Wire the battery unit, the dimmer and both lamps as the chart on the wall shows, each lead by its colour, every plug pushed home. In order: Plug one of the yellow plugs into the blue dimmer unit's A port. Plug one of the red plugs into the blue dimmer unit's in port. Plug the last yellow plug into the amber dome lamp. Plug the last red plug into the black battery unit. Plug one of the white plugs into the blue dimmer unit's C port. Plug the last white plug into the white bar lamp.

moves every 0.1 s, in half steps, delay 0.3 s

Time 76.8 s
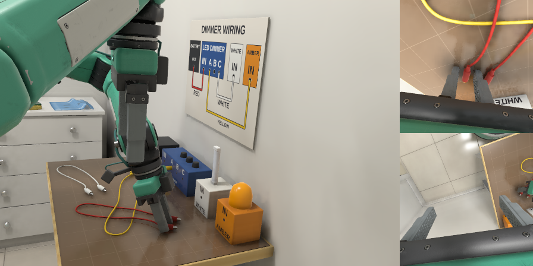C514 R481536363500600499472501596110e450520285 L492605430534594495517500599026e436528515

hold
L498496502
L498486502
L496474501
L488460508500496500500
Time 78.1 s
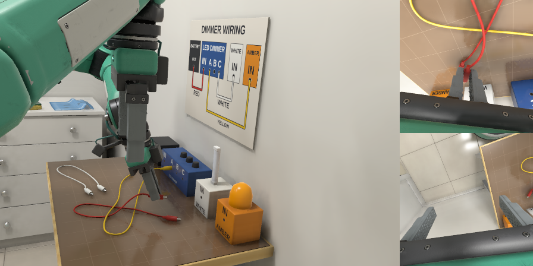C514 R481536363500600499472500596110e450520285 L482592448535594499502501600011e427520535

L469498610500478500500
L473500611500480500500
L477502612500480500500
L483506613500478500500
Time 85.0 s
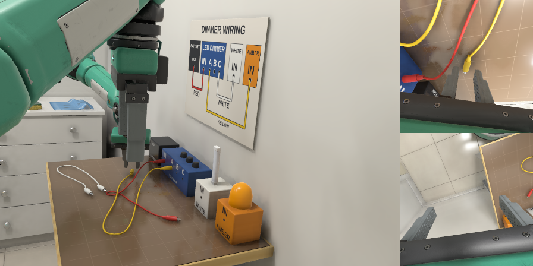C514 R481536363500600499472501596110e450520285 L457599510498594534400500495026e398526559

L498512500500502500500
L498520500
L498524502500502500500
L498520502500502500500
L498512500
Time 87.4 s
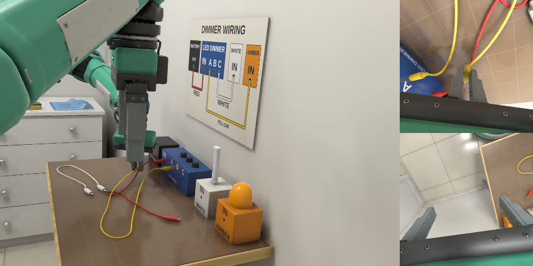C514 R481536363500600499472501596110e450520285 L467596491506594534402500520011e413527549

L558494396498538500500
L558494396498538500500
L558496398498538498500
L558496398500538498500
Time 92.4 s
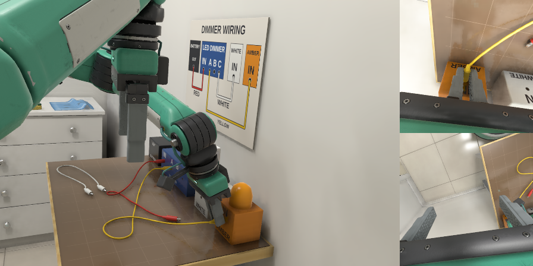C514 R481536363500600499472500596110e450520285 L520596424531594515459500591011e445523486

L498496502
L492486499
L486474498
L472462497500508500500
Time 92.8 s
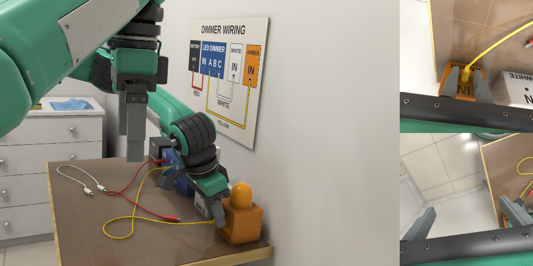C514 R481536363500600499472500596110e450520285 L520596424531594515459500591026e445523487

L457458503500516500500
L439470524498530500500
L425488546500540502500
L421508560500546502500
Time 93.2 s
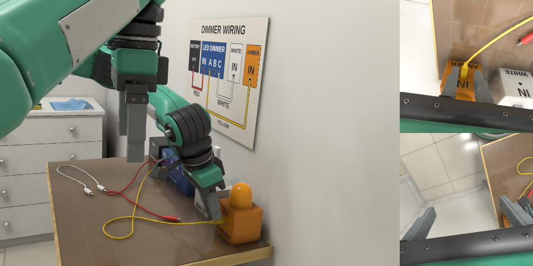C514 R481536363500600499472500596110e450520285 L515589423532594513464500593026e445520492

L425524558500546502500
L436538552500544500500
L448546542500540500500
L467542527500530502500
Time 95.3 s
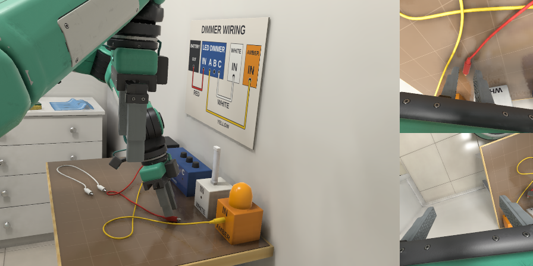C514 R481536363500600499472500596110e450520285 L494602439533594494518500598026e435523522

L498504502
hold
hold
hold
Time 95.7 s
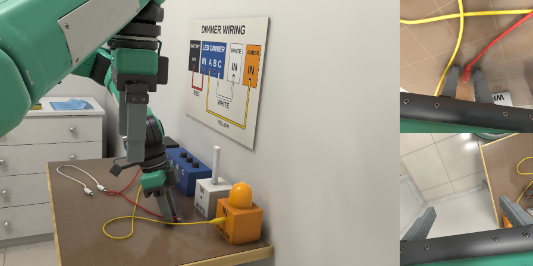C514 R481536363500600499472500596110e450520285 L494605439534594494517500599026e435524521

hold
L498498502500500500474
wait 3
L498496500
L498488502
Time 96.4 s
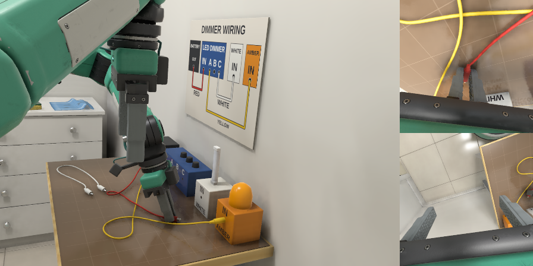C514 R481536363500600499472500596110e450520285 L494605440533594495517500599011e435524522

L495474503
L486460510500498500500
L476450522500494500500
L458456554500488500500
L447466586498482500500
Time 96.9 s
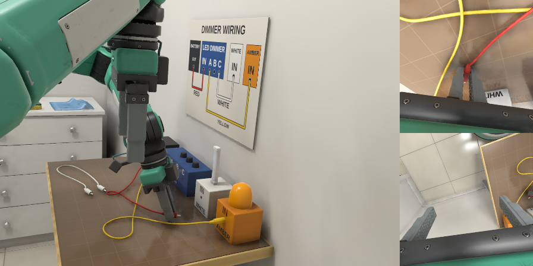C514 R481536363500600499472500596110e450520285 L492599441534594495516500599011e434522523

L443476606500480500500
L447482611500482502500
L449488611500482502500
L451492611500480500500
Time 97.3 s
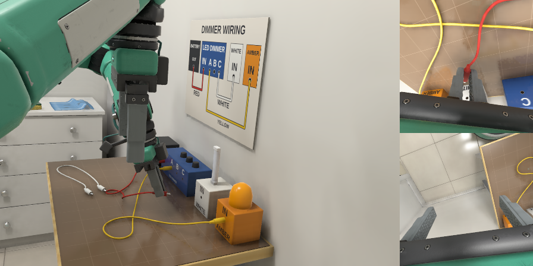C514 R481536363500600499472500596110e450520285 L483593456534594498505500600011e426517538

L455494612502480500500
L456496614502482500500
L458498615500480500500
L458500615500480500500
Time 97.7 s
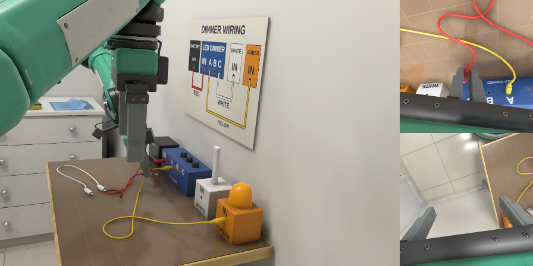C514 R481536363500600499472500596110e450520285 L473591479534594503491500600011e409514555

L462502615500482500500
L466502616500482500500
L470506617500480500500
L476508616500480500500
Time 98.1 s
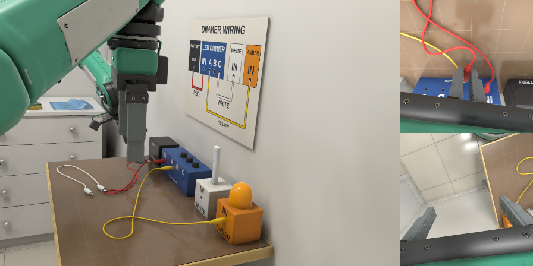C514 R481536363500600499472500596110e450520285 L465591504533594507478500597011e389512568

L487512609502482500500
L498516595502484500500e464494510
L509516566502488500500e491494503
L514512535500492500500
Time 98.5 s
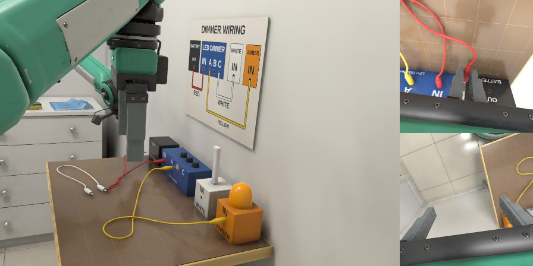C514 R481536363500600499472501596110e450520285 L460593528532594512464500593011e372510574

L512506512
hold
L498496500
hold
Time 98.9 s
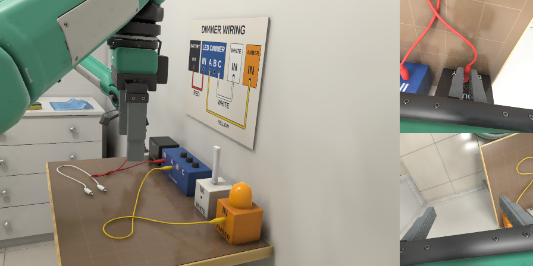C514 R481536363500600499472501596110e450520285 L463596538531594514458500591011e371510574

hold
hold
hold
L498498498
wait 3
L501500504
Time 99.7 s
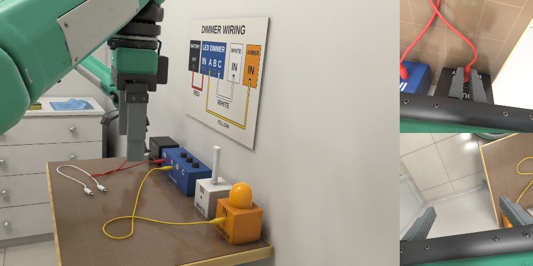C514 R481536363500600499472501596110e450520285 L463596538531594514458500591011e371510574

L506500511
L512498514
L516496515
L520498512
L523498510
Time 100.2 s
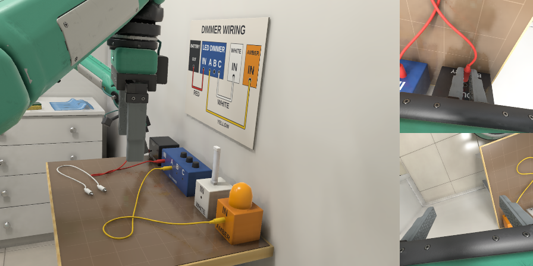C514 R481536363500600499472501596110e450520285 L465596540531594514458500591011e372510574

L521498510
hold
L513498506
L515498507
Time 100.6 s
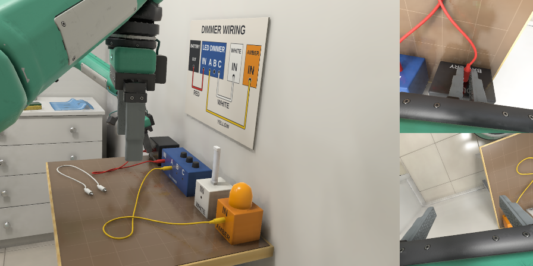C514 R480535363500600499472501596110e450520285 L467596541529595513458500591011e374510573

hold
L513498506
hold
hold
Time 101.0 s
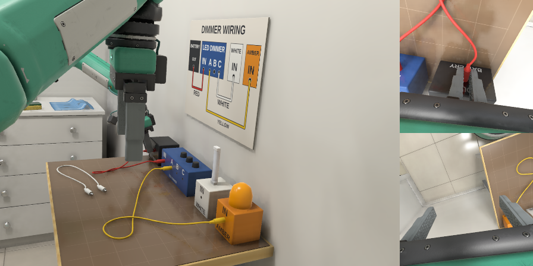C514 R480535363500600499472501596110e450520285 L467596541529595513458500591011e374510573

hold
L500500500500500498500
L498500498501500494500
L498500498
L496498497
hold
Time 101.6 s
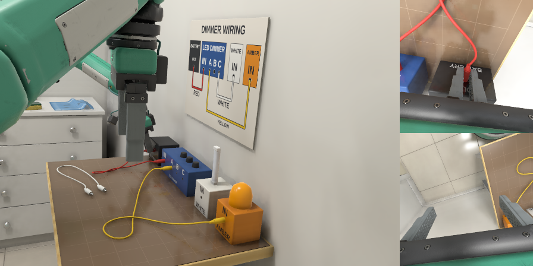C514 R481536363500600499472501596110e450520285 L467596541530594514458500591011e374510573

hold
L496498497500502500516
hold
L496498497500500500500
hold
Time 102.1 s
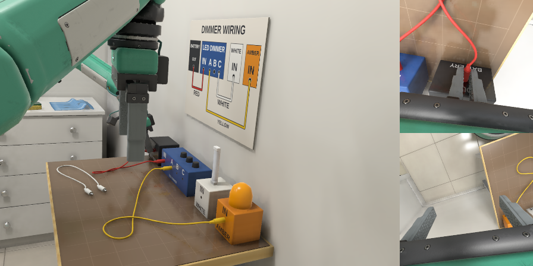C514 R481536363500600499472501596110e450520285 L467596541531594514459500591011e373510574

hold
hold
hold
hold
L496494499
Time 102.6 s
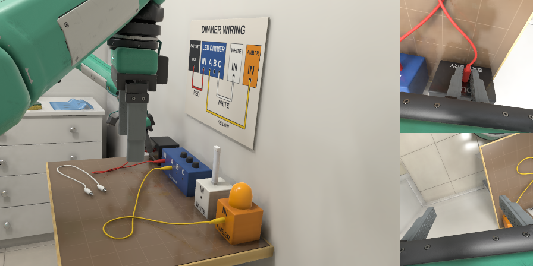C514 R481536363500600499472501596110e450520285 L467596541531594514459500591027e373510574

L490482496
L480472484500504500500
L469470470500514500500
L461478445500528500500
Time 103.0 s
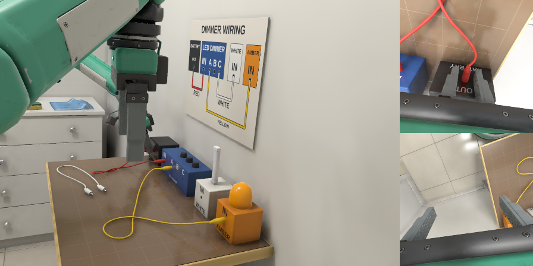C514 R481536363500600499472501596110e450520285 L466595541531594514459500591027e372509574

L458492416502546500500
L457504395502556500500
L458508387500558500500
L463508386500560500500e530506493
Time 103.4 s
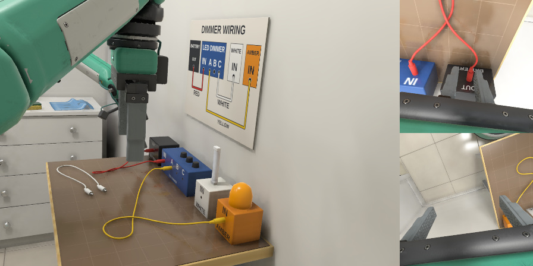C514 R481536363500600499472501596110e450520285 L458590529533594508478500597027e368508575

L465508386500560500500e540504491
L465512384500560500500e549508488
L465514386498558500500e558512479
L468516391498556500500
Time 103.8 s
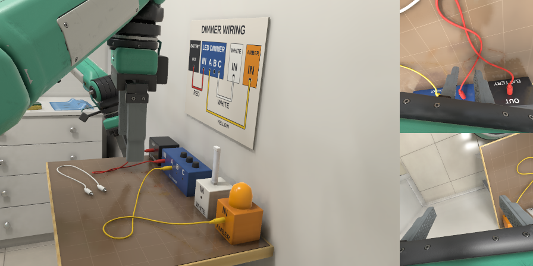C514 R481536363500600499472501596110e450520285 L452592508534594495516499599027e373509574

L470518400500552500500
L475520419500544500500
L484520449500530500500
L492514476500516500500
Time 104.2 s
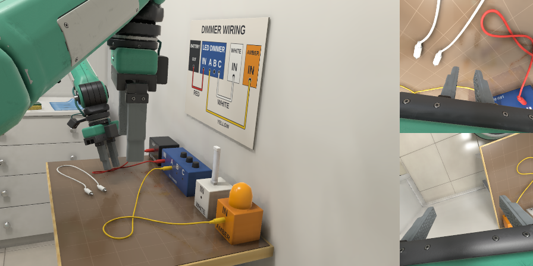C514 R481536363500600499472501596110e450520285 L444596483528594481558499581027e385513569

L495506493
hold
hold
hold
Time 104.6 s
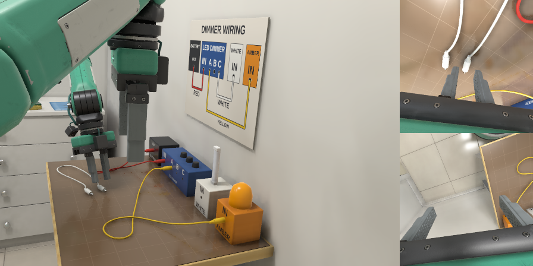C514 R481536363500600499472501596110e450520285 L442599475525594477570499572027e391515566

hold
hold
hold
L498498502
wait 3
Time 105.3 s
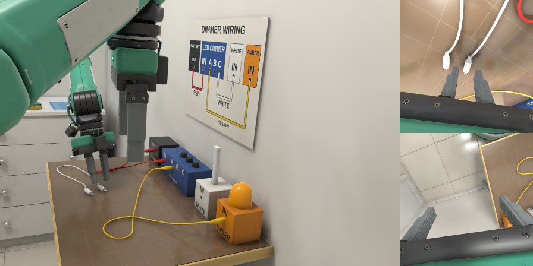C514 R481536363500600499472501596110e450520285 L442599476525594477570499572027e391515567

L500506500498502500500
L500514498
L500522500500502502500
L500524500500504502500
L498520500
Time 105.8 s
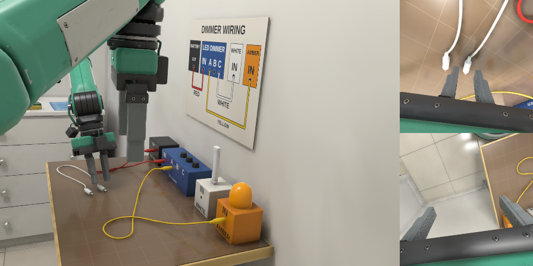C514 R481536363500600499472501596110e450520285 L442601476525594476570500571027e390515567

L496512499
hold
hold
hold
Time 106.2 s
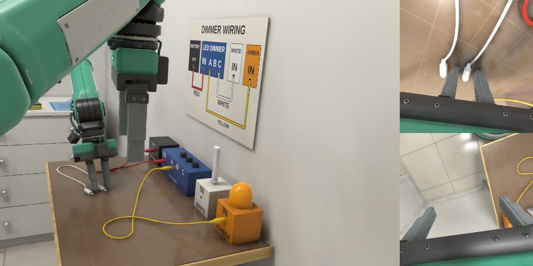C514 R481536363500600499472501596110e450520285 L442605475523594475572501570027e391517566

hold
L498500502500500500474
hold
L498498500
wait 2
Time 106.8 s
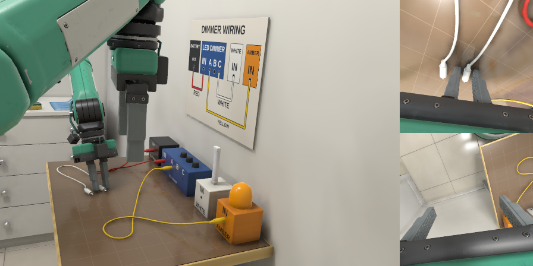C514 R481536363500600499472501596110e450520285 L443605476524594475572500570011e391517566

L498488500
L500476500500498500500
L508464501500490500500
L520458499500480500500
L547464498500462500500
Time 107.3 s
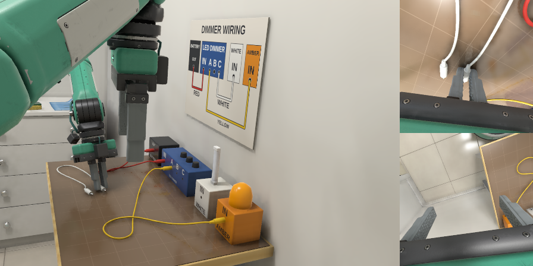C514 R481536363500600499472501596110e450520285 L443603475523594475571501570011e391516566

L570476496500448500500
L582486496500440500500
L586492496500440500500e562512460
L584494498500440498500
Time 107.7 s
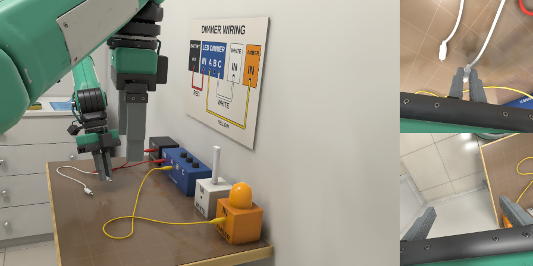C514 R481536363500600499472501596110e450520285 L450596475528594481556501583011e396516564

L584494498500440498500
L581498500500440500500
L583500502500440500500
L578502505502444498500
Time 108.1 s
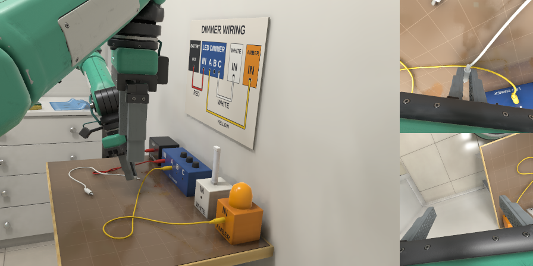C514 R481536363500600499472501596110e450520285 L468595475533594495514501599011e408519555

L568504507502450498500
L547504510500464500500
L527504509500478500500
L511500506500490498500
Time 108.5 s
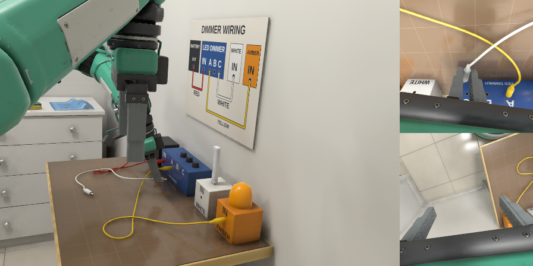C514 R481536363500600499472501596110e450520285 L485595475532594509473500596011e419522544

hold
hold
hold
L499500504
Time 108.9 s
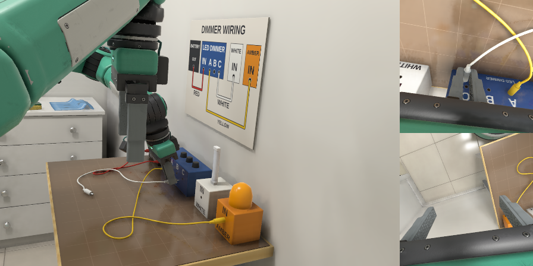C514 R481536363500600499472501596110e450520285 L491596476531594514459500591011e421523542

L504498513
L509498518
L515498517
L520498514
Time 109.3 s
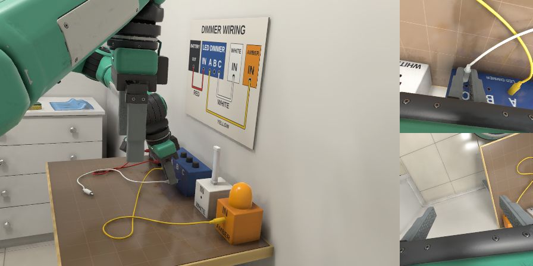C514 R481536363500600499472500596110e450520285 L492596477531594514459500591011e421523542

L523500510
L519500509
L513500506
L511500506
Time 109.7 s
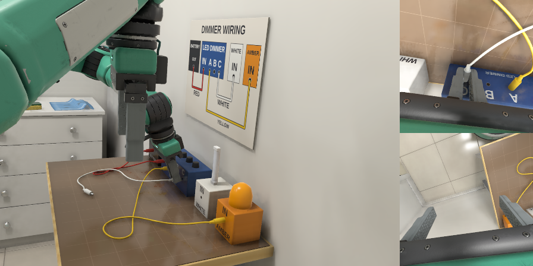C514 R480536363500600499472500596110e450520285 L495596480530594514459500591011e421523542

L513500506
hold
hold
hold
L511500506
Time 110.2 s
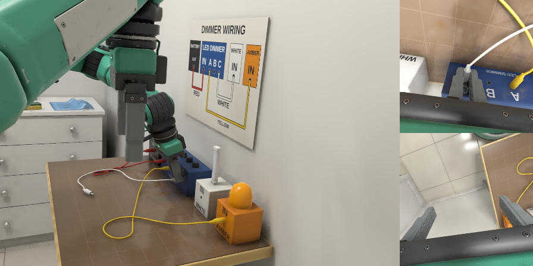C514 R480536363500600499472501596110e450520285 L495596480529595514459499591011e421523542

hold
hold
L500500502500500498500
L500500500501500496500
L498500500
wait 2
